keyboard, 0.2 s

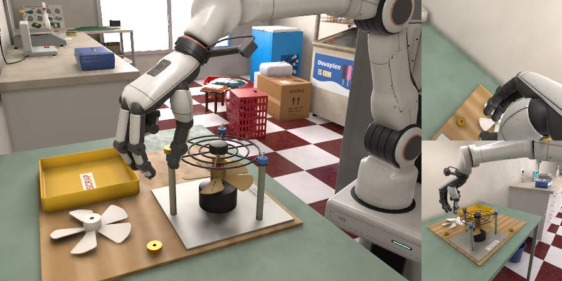R -90 285 604, 0 100 -1, -84 -1 -54, 30, tips 21 41 177, 34 92 178, 9 92 178, -14 58 90, -31 57 81. Base. Camera 1272, 0 37 93, 100 0 0

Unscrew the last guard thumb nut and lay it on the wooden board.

> d7 r21 w33 e15 x1 ring 0 0 2
